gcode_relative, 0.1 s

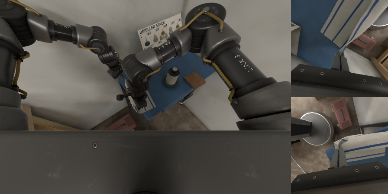R 345 45 910, 2 7 -100, 89 46 5, 2. L 545 151 911, 12 -16 -98, -74 64 -20, 2. Base. Head 0 62. Camera 114 1 1440, 47 0 -88, 0 -100 0

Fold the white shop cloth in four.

T1 G91 G1 X3.5 Y-7.5 Z-4.2 A-0.2 B0.0 C-0.7 S3.1
T2 G91 G1 X4.6 Y-7.9 Z-3.7 A2.1 B0.0 C-0.4 S0.0
